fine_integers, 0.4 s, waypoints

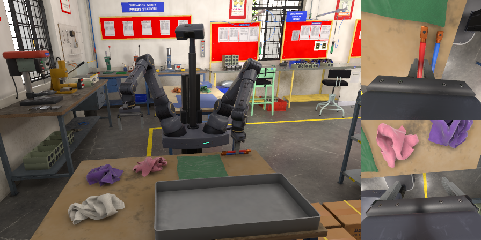R 325 -398 214, 0 0 -100, 0 -100 0, 110. L 364 207 48, 0 0 -100, -100 -2 0, 14. Base. Camera 1583 -213 665, -95 7 -32, 8 100 -3
32458,-39806,21378,-31410,-1,34,11000,36383,20653,4794,22383,-22024,-67,1434,0,0,0

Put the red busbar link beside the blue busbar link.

32462,-39822,21368,-31412,0,17,11000,35672,20930,2868,22404,-22045,37,0,-6,2,-2
